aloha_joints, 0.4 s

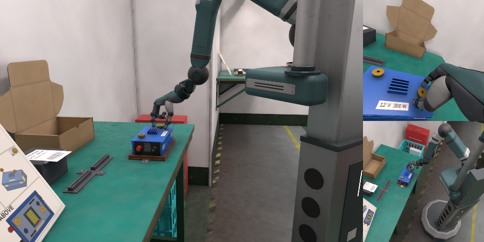R joints -45 45 127 -35 25, 393 370 82, -7 28 -96, 90 43 6, 22, tips 15 22 124, 15 74 127, 6 43 74. Torso joints 719. Base. Camera -556 841 376, 83 -50 -26, -52 -86 -1
[-0.781, 0.786, 2.212, -0.611, 0.432, 0.23, 0.015, 0.022, 0.124, 0.015, 0.074, 0.127, 0.006, 0.043, 0.074, 0.719, 0.000, 0.000, 0.000]

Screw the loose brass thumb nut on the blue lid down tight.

[-0.802, 0.772, 2.200, -0.589, -0.013, 0.22, 0.015, 0.022, 0.124, 0.015, 0.073, 0.127, 0.006, 0.043, 0.074, 0.719, 0.000, 0.000, 0.000]
